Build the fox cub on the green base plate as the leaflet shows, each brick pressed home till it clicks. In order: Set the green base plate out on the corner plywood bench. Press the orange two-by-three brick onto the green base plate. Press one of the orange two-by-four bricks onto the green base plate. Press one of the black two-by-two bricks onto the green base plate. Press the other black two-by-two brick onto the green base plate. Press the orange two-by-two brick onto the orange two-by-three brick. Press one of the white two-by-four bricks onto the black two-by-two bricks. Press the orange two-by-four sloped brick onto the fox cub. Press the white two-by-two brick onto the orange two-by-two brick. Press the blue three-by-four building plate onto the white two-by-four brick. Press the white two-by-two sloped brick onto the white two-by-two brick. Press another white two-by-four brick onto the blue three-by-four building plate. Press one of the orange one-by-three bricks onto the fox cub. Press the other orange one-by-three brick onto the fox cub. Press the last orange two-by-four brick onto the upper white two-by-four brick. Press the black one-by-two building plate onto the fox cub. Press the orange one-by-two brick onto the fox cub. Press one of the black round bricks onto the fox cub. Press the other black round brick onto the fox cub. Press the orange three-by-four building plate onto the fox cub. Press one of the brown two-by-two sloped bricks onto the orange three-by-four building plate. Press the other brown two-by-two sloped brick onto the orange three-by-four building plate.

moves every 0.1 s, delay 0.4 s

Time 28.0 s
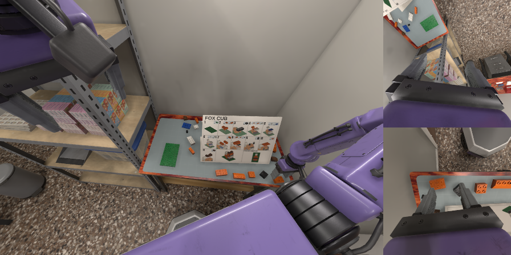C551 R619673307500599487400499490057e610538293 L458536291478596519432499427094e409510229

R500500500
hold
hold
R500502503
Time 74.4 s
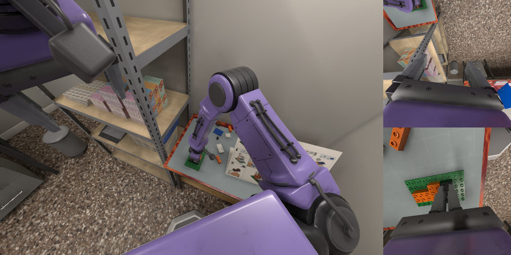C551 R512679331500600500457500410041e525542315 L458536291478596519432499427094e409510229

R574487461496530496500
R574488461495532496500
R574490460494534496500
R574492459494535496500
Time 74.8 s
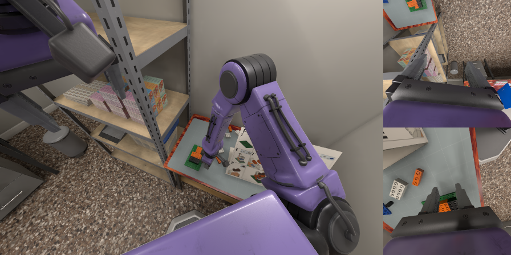C551 R531674322503600498440500420041e534535315 L458536291478596519432499427094e409510229

R574494459494535496500
R574496459494535497500
R574498459494534498500
R574500459494534499500
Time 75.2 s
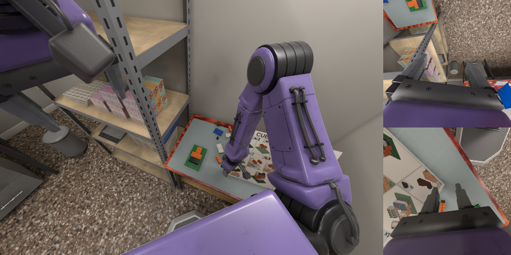C551 R559670308505599490412499452041e552531317 L458536291478596519432499427094e409510229

R574503459494531499500
R573506460494529499500
R570510461494525499500
R564515465495521500500
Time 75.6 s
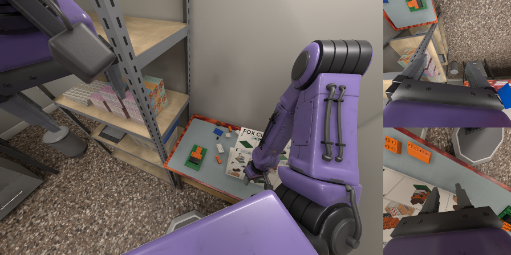C551 R580668296502599483401499486041e579531313 L458536291478596519432499427094e409510229

R549523472496516500500
R534527481497510500500
R519522490498505499500
R510512497
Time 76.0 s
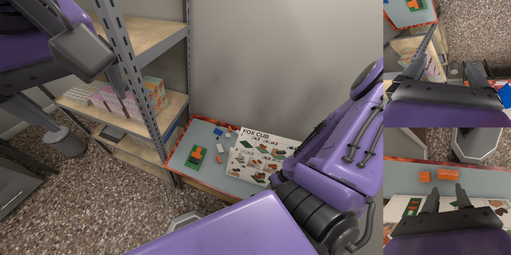C551 R603671283495597478402499519041e602534300 L458536291478596519432499427094e409510229

hold
hold
hold
hold
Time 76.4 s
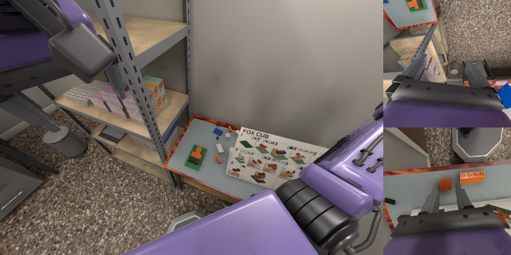C551 R614679277491597475405499531041e610542297 L458536291478596519432499427094e409510229

hold
R499501498500501500500
R497503495
R496504494500502500500
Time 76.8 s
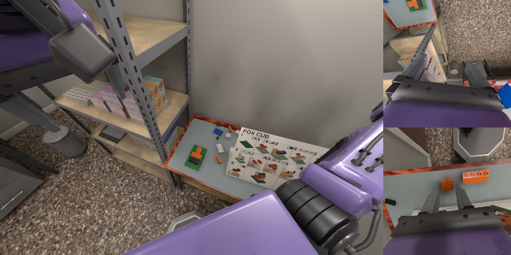C551 R615679277492597475405500530041e610543297 L458536291478596519432499427094e409510229

R497505495
R498512497
R499518499
R500518499
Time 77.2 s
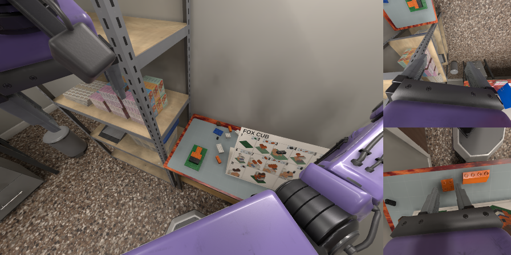C551 R614680276492597475405500531041e611543297 L458536291478596519432499427094e409510229

R500512500
hold
hold
hold
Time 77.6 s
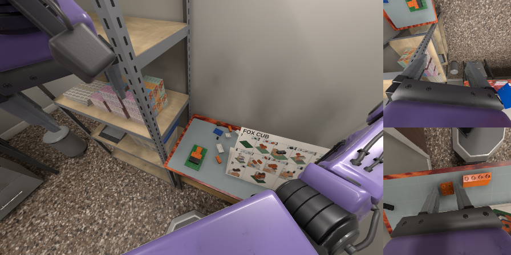C551 R614684275492597475405500532041e613548298 L458536291478596519432499427094e409510229

R500500500500500500460
hold
hold
hold
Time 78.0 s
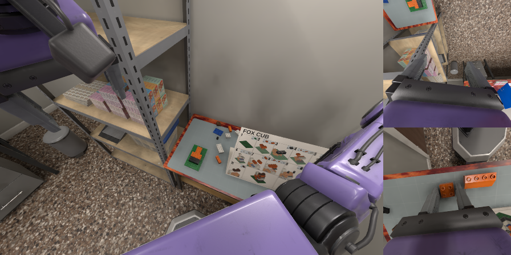C551 R614686275492597475405500532041e613549298 L458536291478596519432499427094e409510229

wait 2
R497484501
R491468504
R476454511500501500500
R460452518
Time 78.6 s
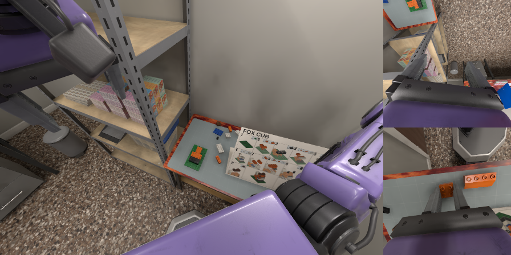C551 R614686275492597475405500532030e613549298 L458536291478596519432499427094e409510229

R445456526
R436463532500501500500
R431472535500501501500
R430478538500502501500
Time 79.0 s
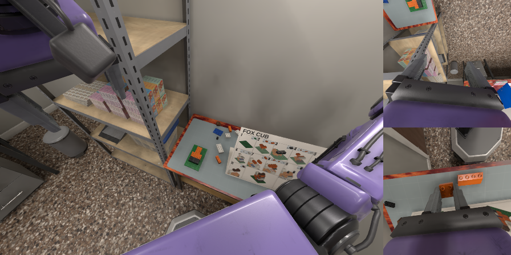C551 R607674278492597476406500533030e605537299 L458536291477595519432499427094e409510229

R429484540
R429487542500502501500
R430490545500502501500
R431493547500502501500
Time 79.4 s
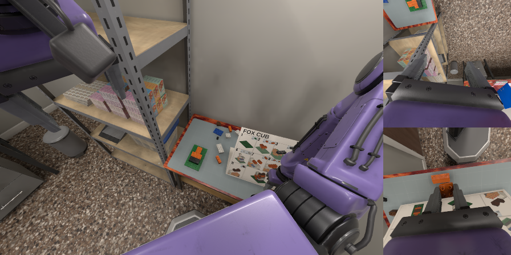C551 R583662291492597476406501534030e587526304 L458536291478596519432499427094e409510229

R432496550500502501500
R433499552
R435502555500502502500
R437504556500502502500
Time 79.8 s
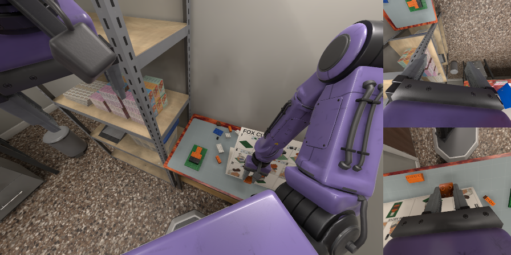C551 R564659304492597476407501536030e568522309 L458536291478596519432499427094e409510229

R439507558
R441511559500502501500
R443516560
R446520559501502501500
